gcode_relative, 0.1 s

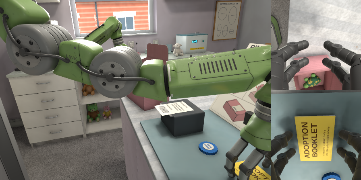R 530 -528 880, 0 0 -100, -98 21 0, 82, tips 19 -49 147, 18 49 147, -18 49 147, -18 -49 147. L 539 238 976, 20 -9 -98, 98 0 20, 26, tips 19 21 147, 18 -21 147, -18 -21 147, -18 21 147. Base. Camera 167 -678 1208, 39 85 -35, 90 -44 -5

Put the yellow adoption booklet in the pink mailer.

T1 G91 G1 X0.0 Y0.0 Z0.0 A0.0 B0.0 C0.0 S72.8
T1 M100 (thumb) 0.0 1.0 0.0
T1 M100 (index) 0.0 -1.0 0.0
T1 M100 (middle) 0.0 -1.0 0.0
T1 M100 (ring) 0.0 1.5 0.0
